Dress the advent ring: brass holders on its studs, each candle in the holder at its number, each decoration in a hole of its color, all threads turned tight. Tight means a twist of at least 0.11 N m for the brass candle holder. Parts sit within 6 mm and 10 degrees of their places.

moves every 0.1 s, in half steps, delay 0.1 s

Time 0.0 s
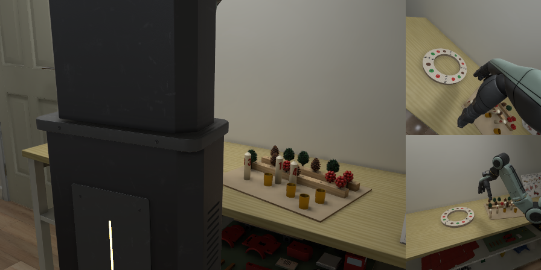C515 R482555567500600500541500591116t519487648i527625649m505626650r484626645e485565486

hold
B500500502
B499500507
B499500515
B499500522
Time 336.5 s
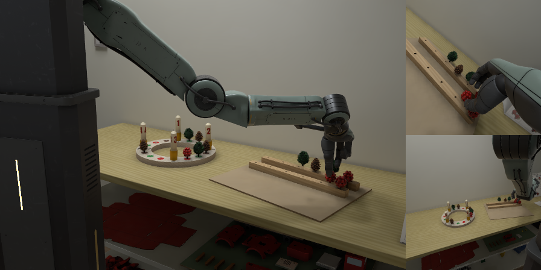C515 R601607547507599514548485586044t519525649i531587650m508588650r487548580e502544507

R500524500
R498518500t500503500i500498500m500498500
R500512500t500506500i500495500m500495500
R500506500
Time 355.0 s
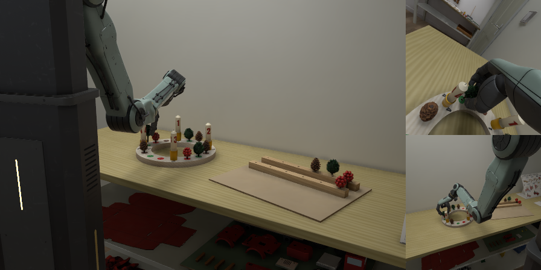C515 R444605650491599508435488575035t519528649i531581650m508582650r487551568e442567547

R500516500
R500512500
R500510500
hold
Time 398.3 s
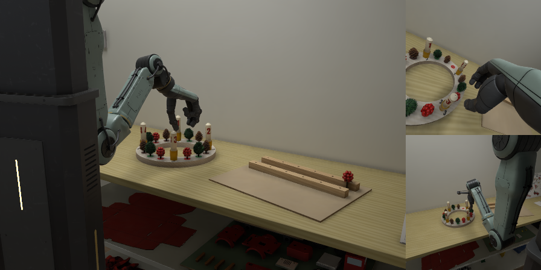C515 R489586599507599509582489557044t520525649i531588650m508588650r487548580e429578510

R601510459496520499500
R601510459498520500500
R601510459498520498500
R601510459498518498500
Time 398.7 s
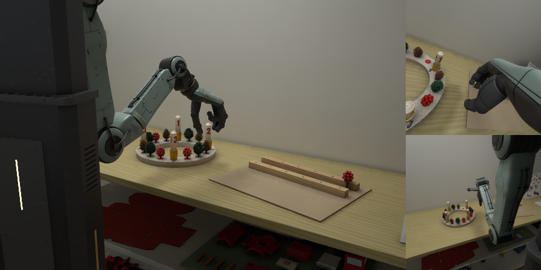C515 R511588590507600506589491544044t520525649i531588650m508588650r487548580e434578514

R601510459498516500500
R601510459498516500500
R601510459498514500500
R601512459498514500500
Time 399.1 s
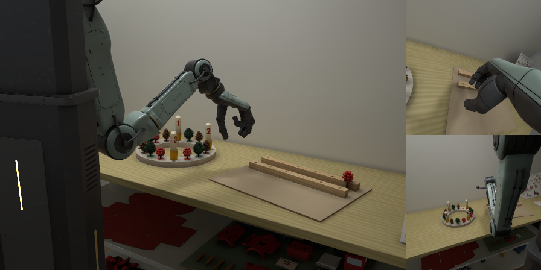C515 R533590581507600504594492533044t520525649i531588650m508588650r487548580e444576518

R603510459500514500500
R603510459500512500500
R601510459498512500500
R601512459498510500500
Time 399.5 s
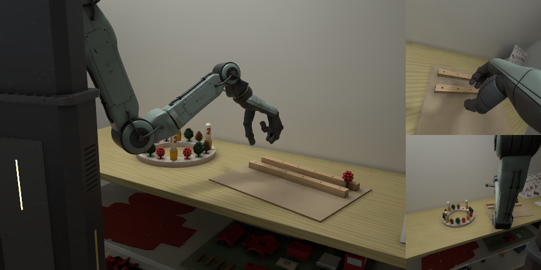C515 R555592572506600503597494524044t520525649i531588650m508588650r487548580e457572521

R601510459500510500500
R601510459500508500500
R601510459498508498500
R601510459498508498500
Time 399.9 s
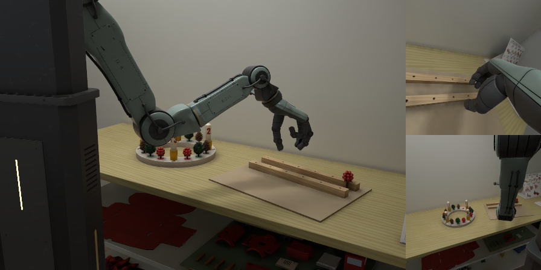C515 R577594563504600502598495518044t520525649i531588650m508588650r487548580e472565522

R600510461500506500500
R600510461500506500500
R601512459498506500500
R592516463
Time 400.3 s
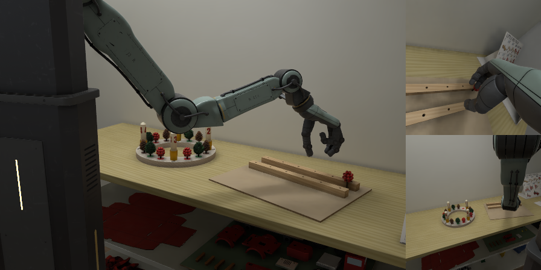C515 R599596554503600501599497513044t520525649i531588650m508588650r487548580e489554521

R578520471500504498500
R554526481
R528532489
R511528498
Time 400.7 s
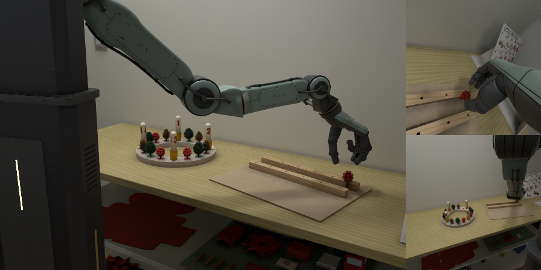C515 R614601548502600501599497511044t520525649i531588650m508588650r487548580e499544520

hold
R500502502
hold
hold
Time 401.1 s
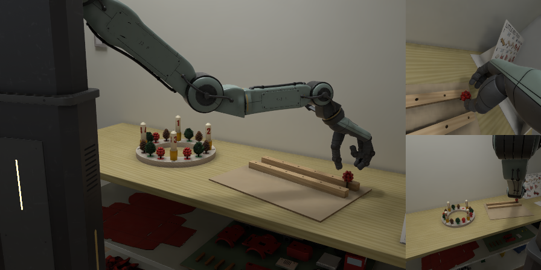C515 R615604548503600501599496511044t520525649i531588650m508588650r487548580e499544521

R500508500
R498518500
R498526500
R500530500
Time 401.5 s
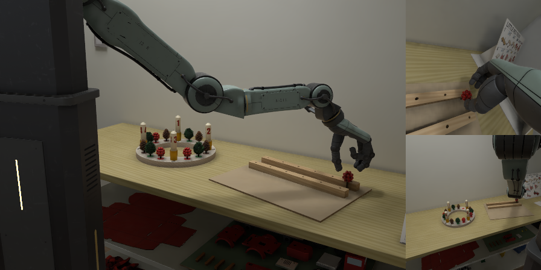C515 R615606548504600501599496511044t520525649i531588650m508588650r487548580e499544521

R500526502
R500520502t500502500m500499500
R500514500t500505500i500497500m500496500
R500508500t500506500i500496500m500495500
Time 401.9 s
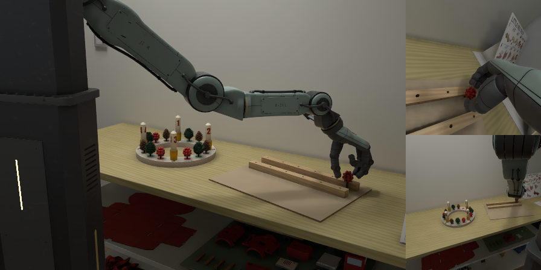C515 R615612548503600501599496511043t520526649i531587650m508587650r487548580e500543521

R500504500t500505500i500496500m500495500
Rt500505500i500496500m500495500
Rt500505500i500496500m500495500
Rt500505500i500496500m500495500
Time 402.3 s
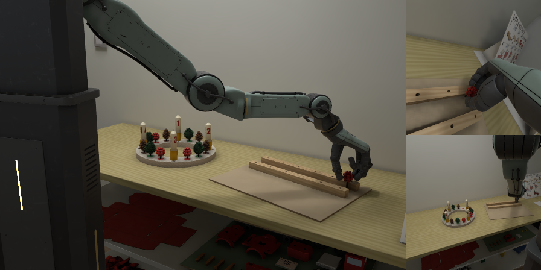C515 R615613548504600501599496511030t520532649i531582650m508581650r487548580e500543521

Rt500499500i500496501m500501500
Ri500496500m500501499
R500502500t500505499i500500499m500497499
Rt501511498i499499499m500495499r500500497
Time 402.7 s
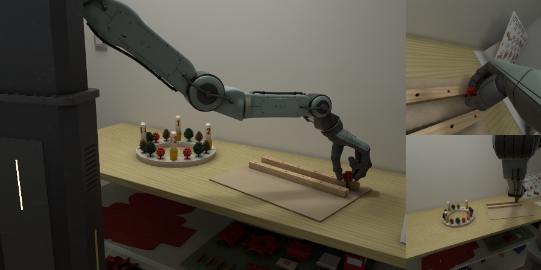C515 R615613548504600501599496511029t520531649i531578650m508580650r487548580e500543521

Rt500509498i500500499r500500496
Ri500498500
Rt500508498i500497499m500495498r500500497
R500488500r500500497
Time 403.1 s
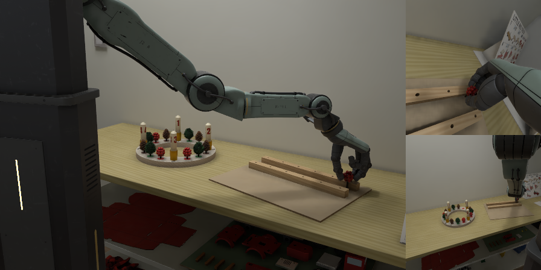C515 R615613548504600501599496511026t520534649i531580650m508579650r487548576e500543521

R498472500r500500497
R495456503t501509498r500500497
R490448508r500501497
R476450524500494502500t501510498i499497500m500494499r500501497
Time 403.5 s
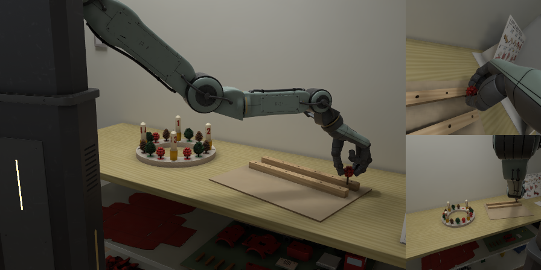C515 R614606548504600501599496511026t520534649i531579649m508579650r487549572e498545521

R456462543500490502500t501511497i499496499m500494498r500501497
R439472558500488500500r500501498
R430478567500486500500r500501498
R425484570500482502500r500502499
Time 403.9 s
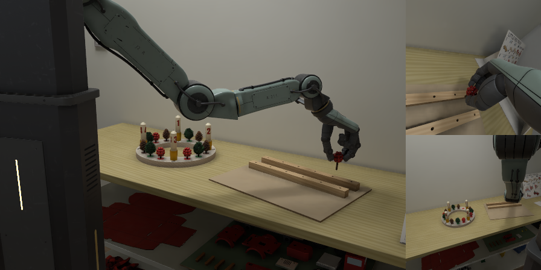C515 R604598558504600501598496518026t520535649i531579649m508579650r487550569e489553524

R423486572500482502500
R422488574500482502500
R424488574500482502500
R424486574500482502500
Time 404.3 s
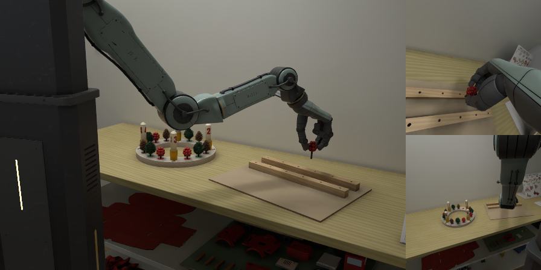C515 R587594574504600501595496531026t520535649i531579649m508579650r487552568e479560527

R422486574500480502500
R424486574500480500500
R425488572502480500500
R425488572502480502500
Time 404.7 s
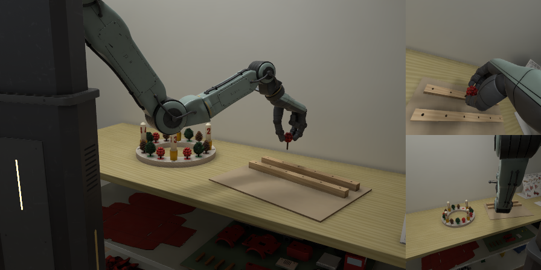C515 R570591590504600501590496544026t520535649i531579649m508579650r487552568e471563531

R425486572500480502500
R424484574500480502500
R422486574500480502500
R425488572502478502500
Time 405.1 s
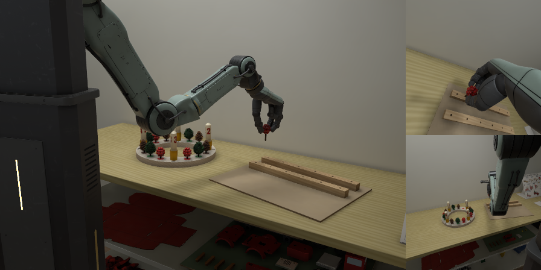C515 R553588606503600502582496557026t520535649i531579649m508579650r487552568e465565536

R425486572502478502500
R425484572500480500500
R425484572500480500500
R425486572500478502500
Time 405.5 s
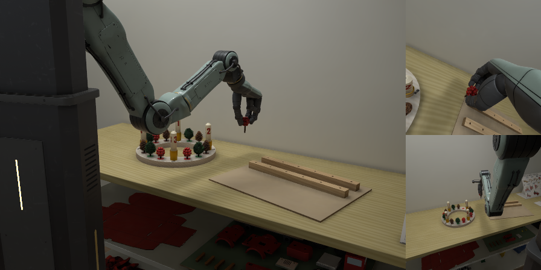C515 R536585621503600502572496570026t520535649i531579649m508579650r487552568e460565541

R425486572502478502500
R425488572502480500500
R425490572500480500500t500510498m500493498
R427496569500480500500
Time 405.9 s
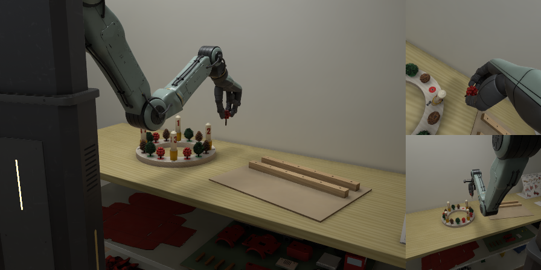C515 R519582637503600503560496580026t520535649i531579649m508579650r487552568e456563548

R432506563502482502500
R449522550502486502500
R468538533502490500500
R483556515
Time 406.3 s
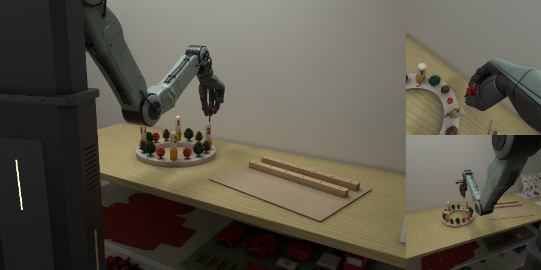C515 R505585650502600503549497587026t520534649i531579649m508579650r487552568e453562551

R493570503
R500568500
R502552500
R500532498
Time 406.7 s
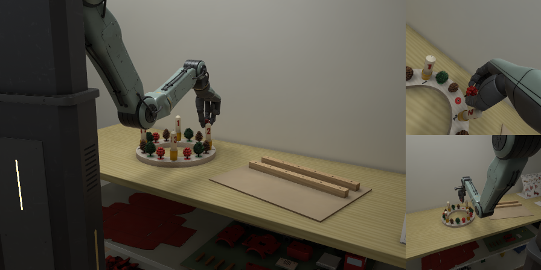C515 R504599651501600503548497587026t520534649i531579649m508579650r487552568e451565548

hold
hold
hold
R500512500
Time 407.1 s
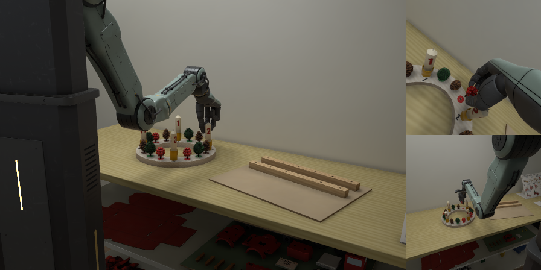C515 R504601651502600503548496587026t520534649i531579649m508579650r487552568e451565548

R500524500
R498526498
R498522498
R500518500
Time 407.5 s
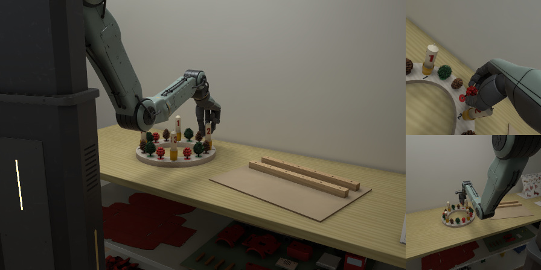C515 R504606650502600503548496587026t520534649i531579649m508579650r487552568e450566547

R500516500i500497500m499493497
R500514500
R500512500
hold
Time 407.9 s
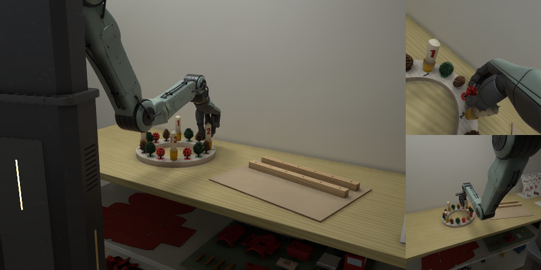C515 R504610651502600503548496587026t520534649i531579650m508578650r487552568e450566546

hold
R500500500
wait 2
R500506500
R500514500
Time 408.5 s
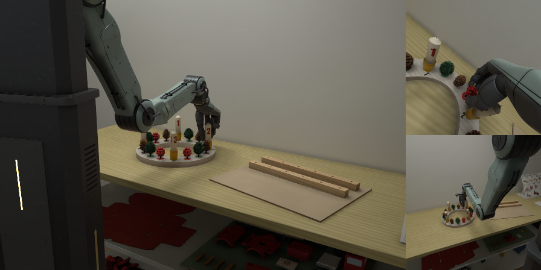C515 R504610651502600503548496587026t520534649i531579650m508578650r487552568e450566546

R500514500
R500510500t500508498m500495498
R500506500t500503500i500499500m500498500
R500504500t500499500i500501500m500501500
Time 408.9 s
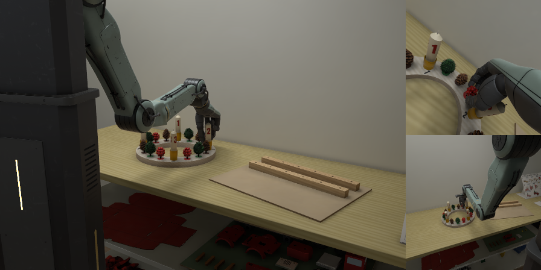C515 R504613651502600503548496587026t520534649i531579650m508578650r487552568e450566546

hold
Rt500499500i500501500m500501500
Ri500501500m500501500
Rt500497500i500503500m500503500
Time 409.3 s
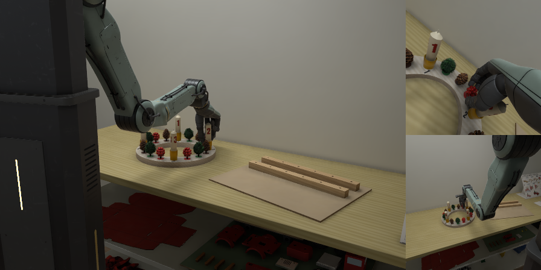C515 R504613651502600503548496587030t520532649i531581650m508580650r487552568e450566546

Rt500494500i500506500m500506500r500499503
Ri500504500m500504500r500499506
Rt500497500r500499506
Rt500500499r500499506
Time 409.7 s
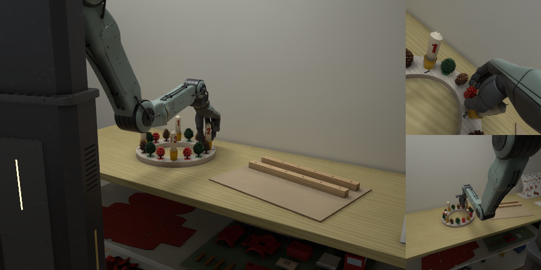C515 R504613651502600503548496587040t520527649i531585650m508585650r487551573e450566546

Rr500498505
R500494500r500498505
R500476500
R500454500t500498500i499502500m501503500
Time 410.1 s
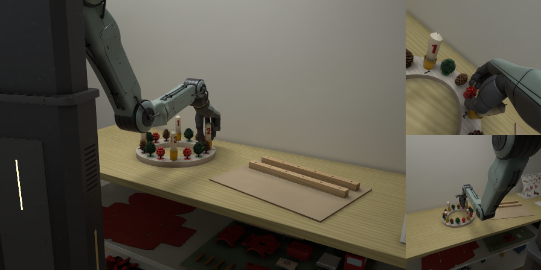C515 R504611651502600503548496587039t520527648i531585650m508585650r487548579e450566546

R500430500t500494500i499505500m501506500
R500416498500500502500t500491500i500508500m500509500
R503416496t500489500i500510500m500510500
R508424489502502500500t500489500i500511500m500511500
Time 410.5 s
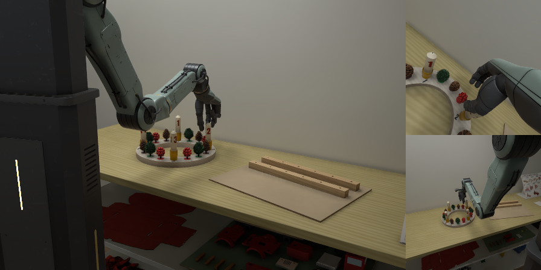C515 R504594650501600504549496587057t520519648i531594650m508594650r487548580e451564549

R522436467505506497500t500489500i500511500m500511500
R536448445505510497500t500489500i500511500m500511500
R549458427507514495500t500489500i500511500m500511500
R557462417509516493500t500489500i500511500m500511500
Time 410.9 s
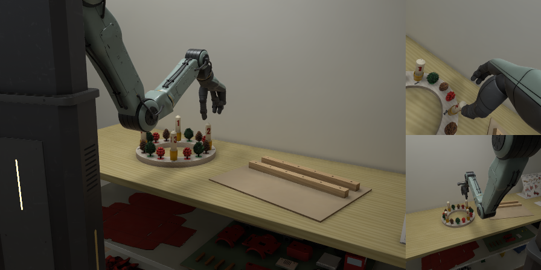C515 R512582640505600509555490583085t520505649i531608650m508608650r487548580e453566544

R558468411509516493500t500489500i500510500m500510500
R558468413510518492500t500489500i500510500m500510500
R557470415508518491500t500490499i500509499m500510500
R555474414508518491500i500506499
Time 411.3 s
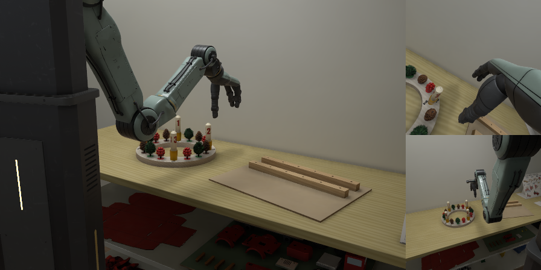C515 R525574621512598515564481574114t519490648i531623650m508622650r487548580e453570533

R552486420508518491500t500497499
R546496431505516493500
R536500447503512494500
R525500464501508496500
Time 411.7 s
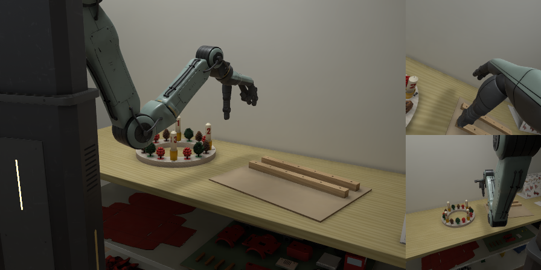C515 R535572606519596519571474565116t519487647i531625649m508625650r487548580e451573526

R511502482500504498500
R503500494500502498500
R500500500
hold
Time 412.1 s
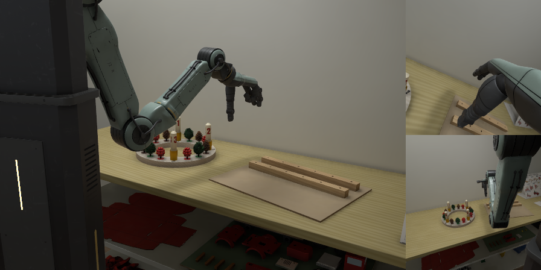C515 R537572603521596519572472564116t519487647i531626649m508625650r487548580e451573525

hold
hold
hold
hold
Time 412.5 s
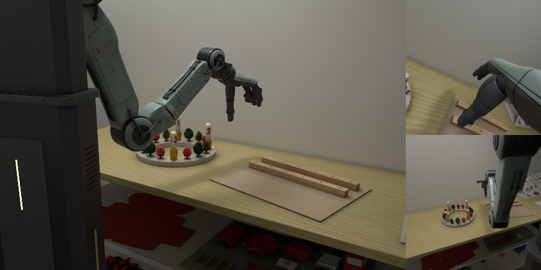C515 R537572603521596518572472564116t519487647i531626649m508625650r487548580e451573525

hold
hold
hold
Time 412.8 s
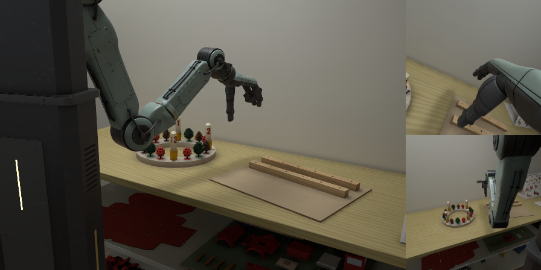C515 R537572604521596518572472564116t519487647i531626649m508625650r487548580e451573525

hold
hold
hold
hold
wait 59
done
